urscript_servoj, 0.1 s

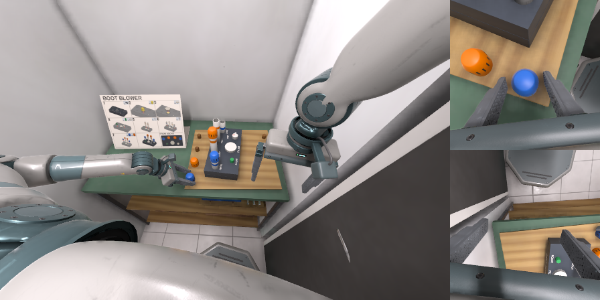R joints 158 -3 -146 140 154 -22 57, 353 -74 328, 0 0 -100, 0 100 0, 128. L joints 27 73 -66 128 -133 40 11, 436 284 32, 34 -42 -84, -76 -64 0, 64. Torso joints 787. Camera 127 22 707, 61 16 -78, 26 -97 0
servoj([2.7556, -0.0539, -2.5511, 2.4403, 2.6801, -0.3853, 1.0024]) # right
rq_move(0) # right
servoj([0.4701, 1.2737, -1.1445, 2.2381, -2.3145, 0.7006, 0.1873]) # left
rq_move(127) # left
set_torso([0.787])

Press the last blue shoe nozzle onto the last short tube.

servoj([0.4710, 1.2729, -1.1446, 2.2375, -2.3123, 0.7009, 0.1864]) # left
rq_move(191) # left
